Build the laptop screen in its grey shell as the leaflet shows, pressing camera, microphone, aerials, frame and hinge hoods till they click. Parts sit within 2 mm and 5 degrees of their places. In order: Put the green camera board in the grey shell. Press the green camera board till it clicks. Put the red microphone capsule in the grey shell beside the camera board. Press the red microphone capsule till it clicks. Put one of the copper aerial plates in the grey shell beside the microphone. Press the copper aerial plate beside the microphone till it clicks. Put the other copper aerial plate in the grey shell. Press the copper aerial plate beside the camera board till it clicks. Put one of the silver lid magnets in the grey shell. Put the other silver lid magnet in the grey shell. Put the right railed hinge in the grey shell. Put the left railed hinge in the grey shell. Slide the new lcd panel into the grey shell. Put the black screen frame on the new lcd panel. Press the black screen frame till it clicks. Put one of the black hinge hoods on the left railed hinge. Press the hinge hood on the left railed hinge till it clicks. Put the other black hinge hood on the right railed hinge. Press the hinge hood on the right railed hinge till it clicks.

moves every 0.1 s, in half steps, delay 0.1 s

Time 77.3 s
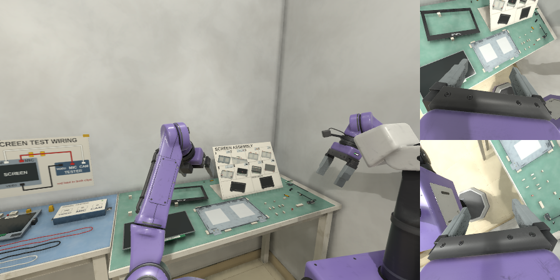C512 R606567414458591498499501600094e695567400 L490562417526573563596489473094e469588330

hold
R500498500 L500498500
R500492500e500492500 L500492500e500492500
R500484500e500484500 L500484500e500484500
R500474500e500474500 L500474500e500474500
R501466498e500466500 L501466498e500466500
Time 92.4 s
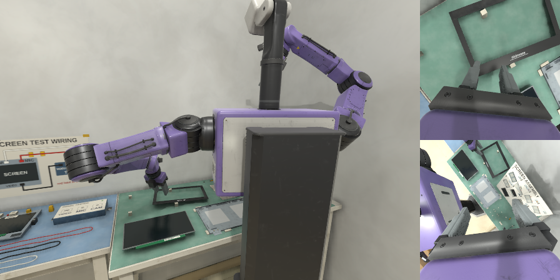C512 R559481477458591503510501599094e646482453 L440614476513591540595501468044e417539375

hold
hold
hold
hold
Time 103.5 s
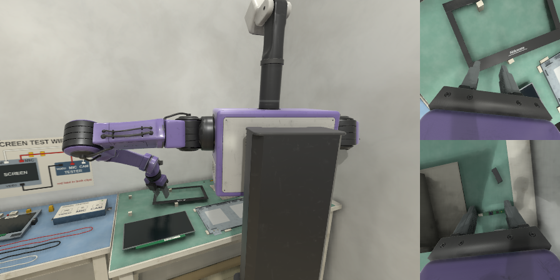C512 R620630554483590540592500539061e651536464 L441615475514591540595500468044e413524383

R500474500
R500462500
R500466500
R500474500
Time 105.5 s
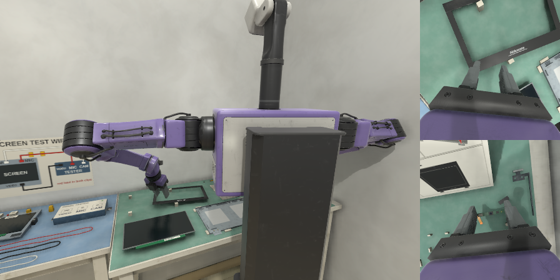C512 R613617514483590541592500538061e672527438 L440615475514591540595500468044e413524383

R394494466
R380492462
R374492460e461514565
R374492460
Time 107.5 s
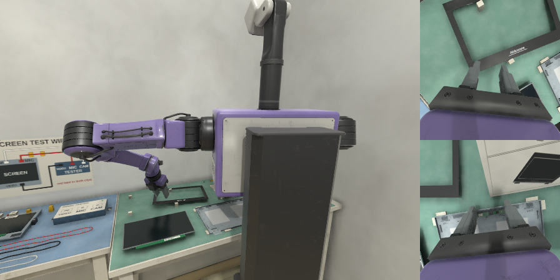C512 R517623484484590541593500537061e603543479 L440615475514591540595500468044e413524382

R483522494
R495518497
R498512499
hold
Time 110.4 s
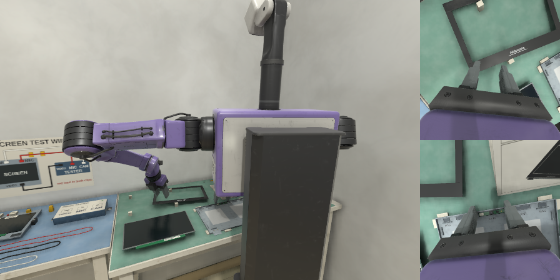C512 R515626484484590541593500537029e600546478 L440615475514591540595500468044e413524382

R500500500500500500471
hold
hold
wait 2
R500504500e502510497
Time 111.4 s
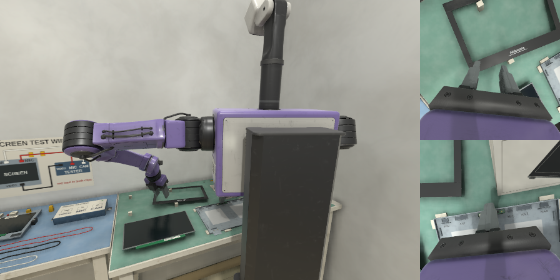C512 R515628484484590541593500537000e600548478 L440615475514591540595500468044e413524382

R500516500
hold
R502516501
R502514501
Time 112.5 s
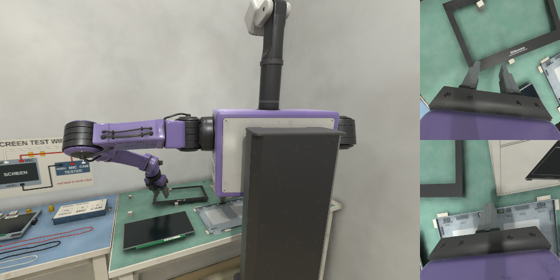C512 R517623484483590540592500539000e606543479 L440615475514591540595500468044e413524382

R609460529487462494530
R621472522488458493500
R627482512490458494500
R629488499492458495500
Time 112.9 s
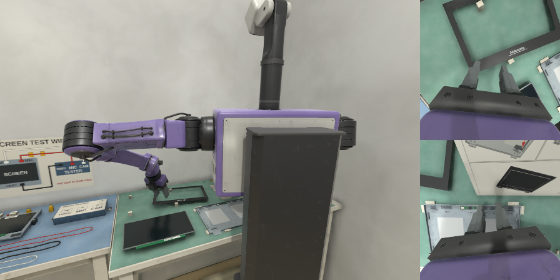C512 R535617489479593529581500558030e628535478 L441615475514591540595500468044e413524382

R631494488495460497500
R630498478497460498500
R630502471498462499500
R628504463500464500500
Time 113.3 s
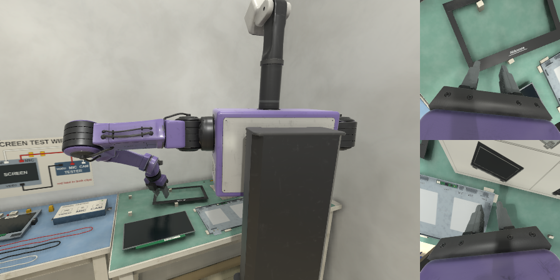C512 R557616487475594521565500576030e650529467 L440615475514591540595500468044e413524382

R627506457502466501500e611482388
R624510451502466504500e603492371
R620514446502468504500e595498357
R607514447501472506500
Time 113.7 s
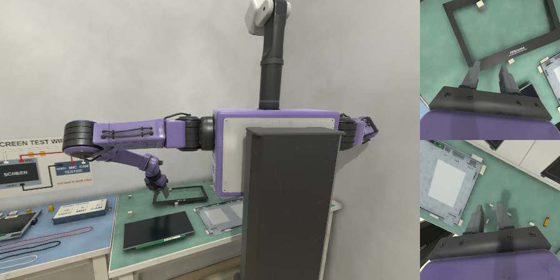C512 R578617480470594517548500587030e668526446 L440615475514591540595500468044e413524382

R595514451501476506500
R577512457501480506500
R564512462502484504500
R548514469501488503500
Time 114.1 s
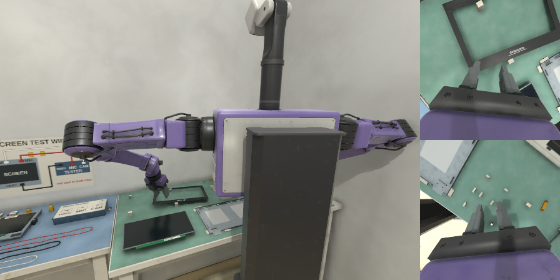C512 R594619472464592514536500593030e677528423 L441615475514591540595500468044e413524382

R537514479501492503500
R523514486
R510510495500498500500
hold
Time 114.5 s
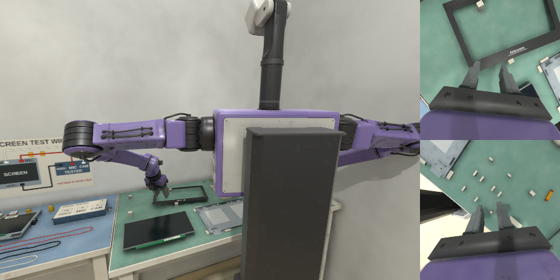C512 R600621468462592512531500595030e678529416 L440615475514591540595500468044e413524382

R500502500
hold
hold
R500514500500500500487
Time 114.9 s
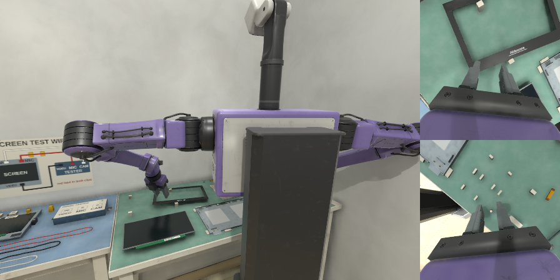C512 R600621468463592512531500595030e678529416 L440615475514591540595500468044e413524382

R497526501
R497534501
R497530501
R500522500
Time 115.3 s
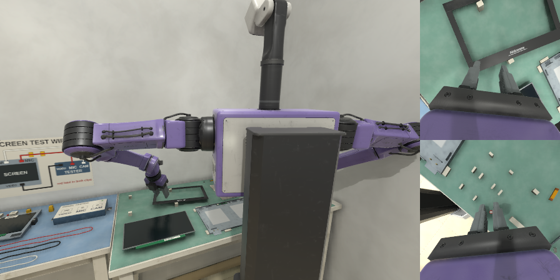C512 R600625468463592512531500595017e677528421 L440615475514591540595500468044e413524382

R500514500
hold
hold
hold
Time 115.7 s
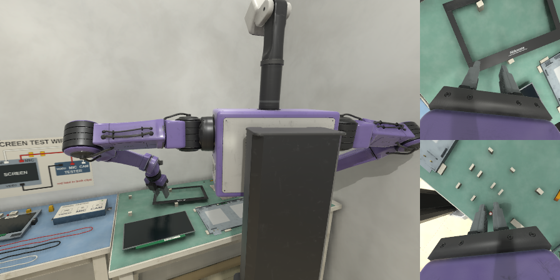C512 R600628468463592512531500595017e677529423 L440615475514591540595500468044e413524382

R500500500500500500490
hold
hold
R501500498500500500497
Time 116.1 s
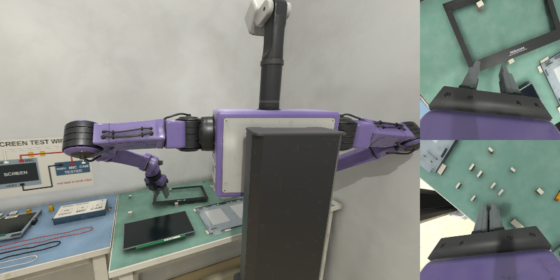C512 R600628468463592512531500595007e677529423 L440615475514591540595500468044e413524382

hold
R500494500
R500486500
R500472500
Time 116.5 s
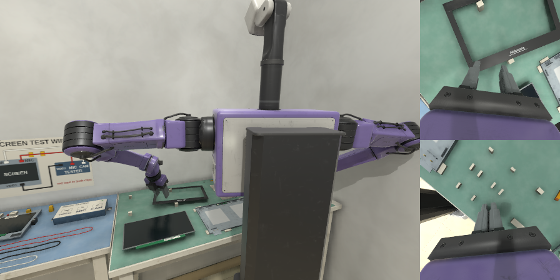C512 R600627468463592512531500595007e677529422 L440615475514591540595500468044e413524382

R500464500
R500466500
R500476500
hold
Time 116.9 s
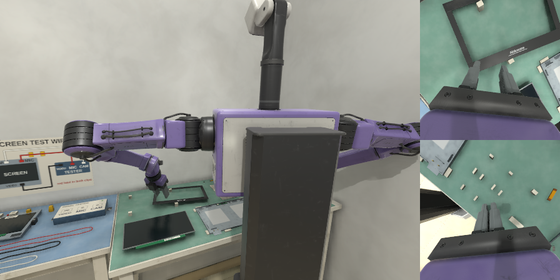C512 R600622468463592512531500595007e678529417 L440615475514591540595500468044e413524382

hold
hold
R477494507500506500500
R453486515500514500500
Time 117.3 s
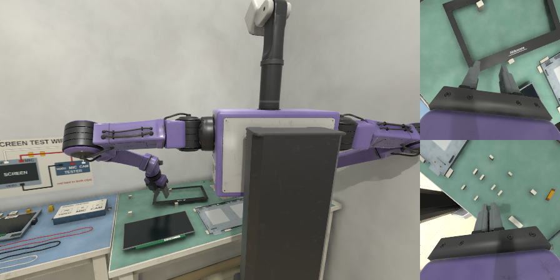C512 R599621468463592512532500595007e678529417 L440615475514591540595500468044e413524382

R421480531500524500500
R399476543498534499500
R384478540500538500500e439496656
R377482529500540500500e427510648
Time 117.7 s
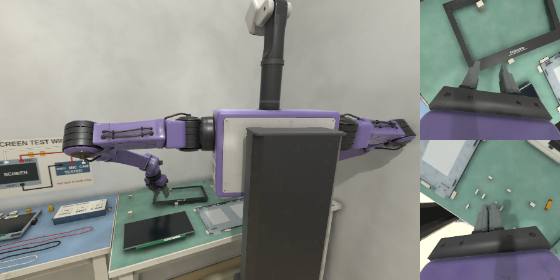C512 R584618474466592518547500588007e672526439 L440615475514591540595500468044e413524382

R378488520502542501500e415526633
R379492518502542501500
R381496524502542501500
R380500528500542500500
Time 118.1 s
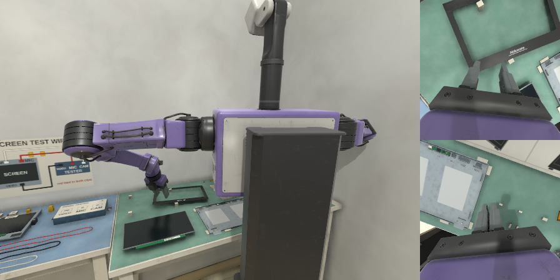C512 R564616477472592526567500575007e656531461 L441615474514591540595500468044e413524382

R378502532499542502500
R379506530499540502500
R384512530502540501500
R390520528502538501500
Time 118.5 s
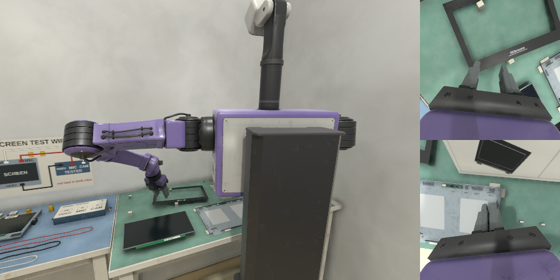C512 R543617483478592531582500557007e634537475 L440615475514591540595500468044e413524382

R407524524502532501500
R423524520502524501500
R443524516500518500500
R459524512500516500500
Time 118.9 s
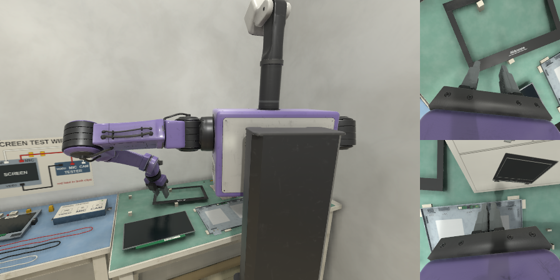C512 R529621486484592535591500542007e616542479 L440615475514591540595500468044e413524382

R474522507
R486522503
R494518501
R499512502
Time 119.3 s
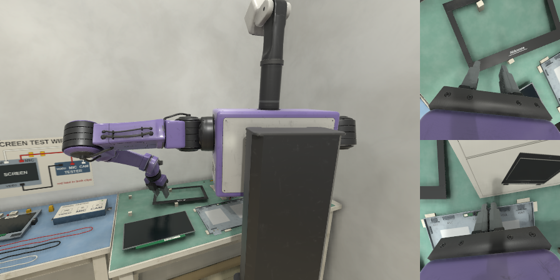C512 R525625487485592536593500538007e611545478 L440615475514591540595500468044e413524382

hold
hold
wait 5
R502506501
R502512501502502501500
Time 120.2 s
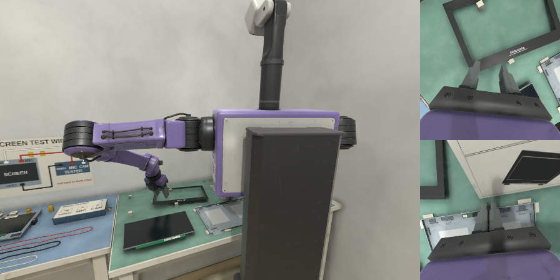C512 R525626488485592536593500538007e611546478 L440615475514591540595500468044e413524382

R503516499
R503516499
R503512499
R502510501
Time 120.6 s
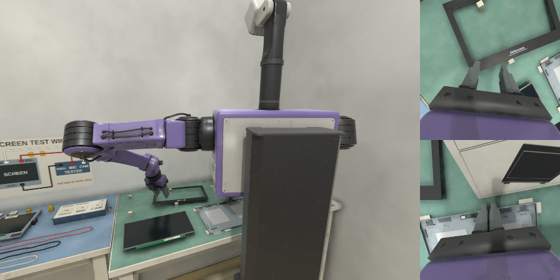C512 R526629488485592536593500537007e611547478 L440615475514591540595500468044e413524382

R500506500
R500504500500500500504
hold
hold
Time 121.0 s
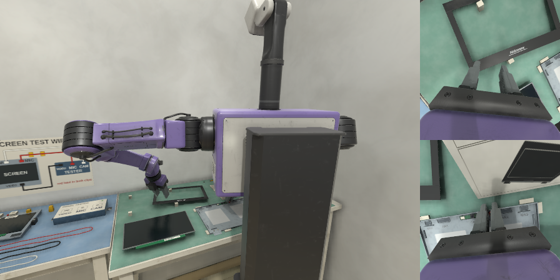C512 R525629488485592537593501537011e611548478 L440615475514591540595500468044e413524382

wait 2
R502498501
R502494501
R502488501
R500486500
hold
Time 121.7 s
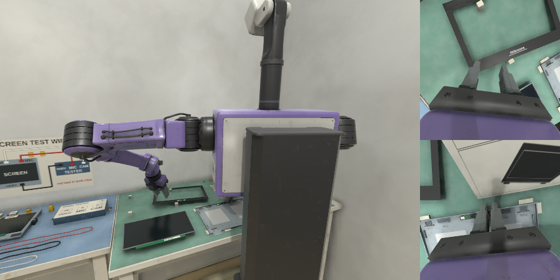C512 R526628488485592536593500537011e612547478 L440615475514591540595500468044e413524382

hold
hold
R500498500500500500489
hold
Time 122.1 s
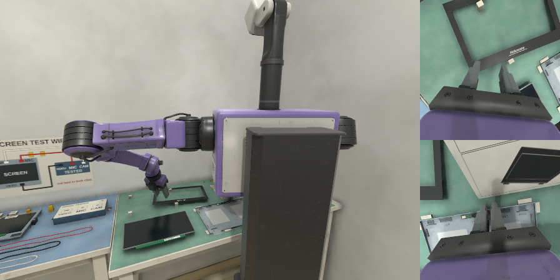C512 R526627488485592537593500537008e612546478 L440615475514591540595500468044e413524382

hold
R500500500
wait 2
R500506500
R500512500
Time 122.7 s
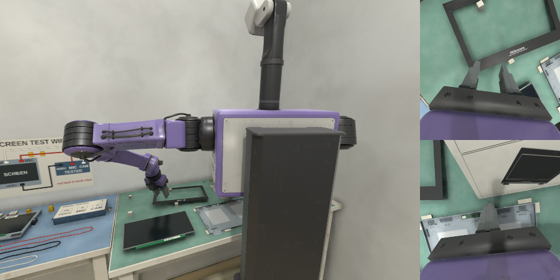C512 R525627488485592537593500537000e612546478 L440615475514591540595500468044e413524382

R500516500
R500514500
R501516498
R500520500
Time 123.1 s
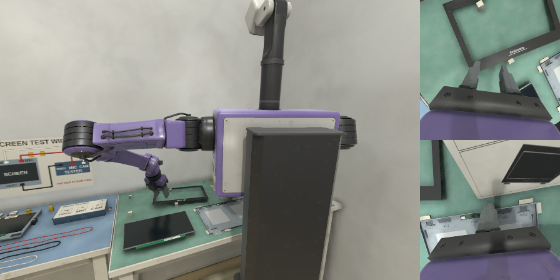C512 R525628488485592537593500537000e611547478 L441615474514591540595500468044e413524382

hold
hold
hold
R500496500e503502499
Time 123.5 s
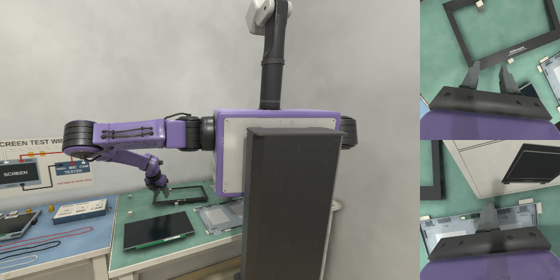C512 R525628488485592537593500537000e611547478 L441615474514591540595500468044e413524382

R504474500498502499500e508490503
R527456505498512499500
R555448511500522500500
R583456515500534500500
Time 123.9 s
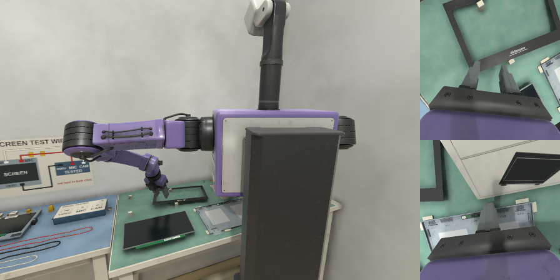C512 R529623489487592537595500532000e615544478 L440615475514591540595500468044e413524382

R597464519502540501540
R604472523501546498540
R607480525501546498528
R608486524501546498500
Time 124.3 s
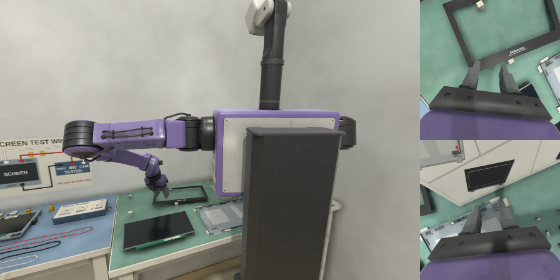C512 R546617492496592540600500508044e627540477 L440615475514591540595500468044e413524382

R609490522501546498500
R608494521501546498500
R608496521501546498500
R607500522501546498500
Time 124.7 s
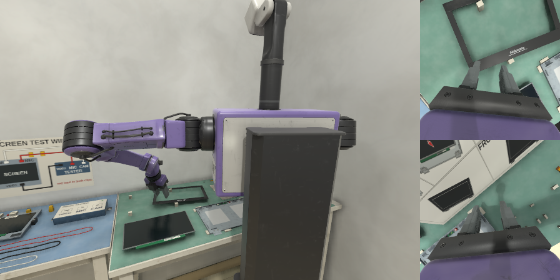C512 R564616496507591540598500482044e639537472 L441615475514591540595500468044e413524382

R608500524501546498500
R608504524501546498500
R607504522501546498500
R608508521501546498500e553500458
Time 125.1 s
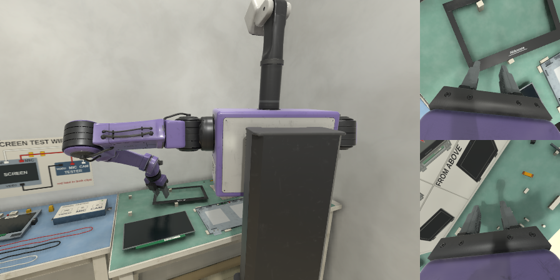C512 R582616500518591537590500456044e649536466 L440615475514591540595500468044e413524382

R607510522501544498500
R605516521501544498500
R600518521503544499500
R588520518501538498500
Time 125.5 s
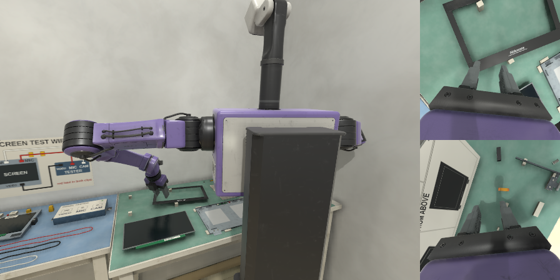C512 R600619503528591532575500434044e657536459 L440615475514591540595500468044e413524382

R577520516501532498500
R559520511500524500500
R544520509500518500500
R526516504
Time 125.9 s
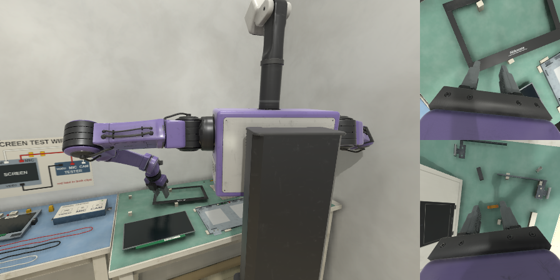C512 R611622506532591527563500423044e660536455 L440615475514591540595500468044e413524382

R512510503
R503506499500502500500
R500502500
hold
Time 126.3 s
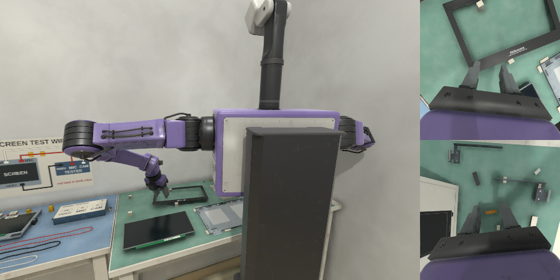C512 R613624506533591526562500421044e660537455 L440615475514591540595500468044e413524382

hold
R499514502500500500495
R499526502
R499534502
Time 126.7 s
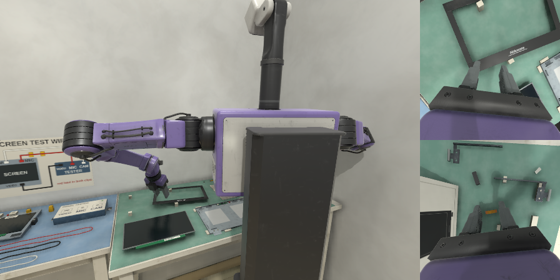C512 R613625506533591526561500421039e660538455 L440615475514591540595500468044e413524382

R499528502
R500522500
R498514499
hold
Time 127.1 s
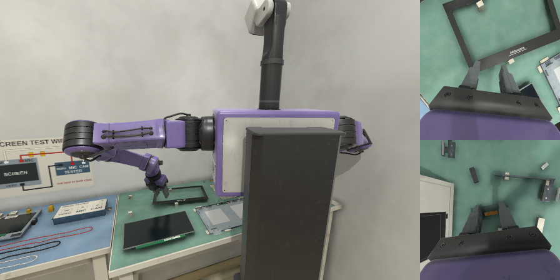C512 R612630506533591526561500421039e659540456 L440615475514591540595500468044e413524382

hold
R500502500500500500488
hold
hold
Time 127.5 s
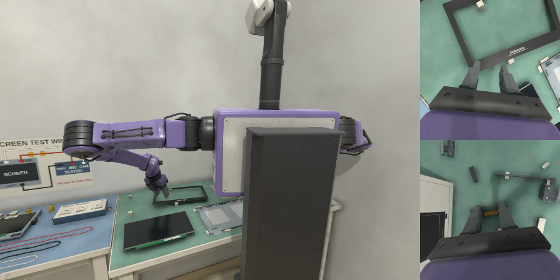C512 R612630506533591526561500421029e659540456 L440615475514591540595500468044e413524382

hold
R500500500
R500494500500500500496
R500482500
R502466501
R500462500
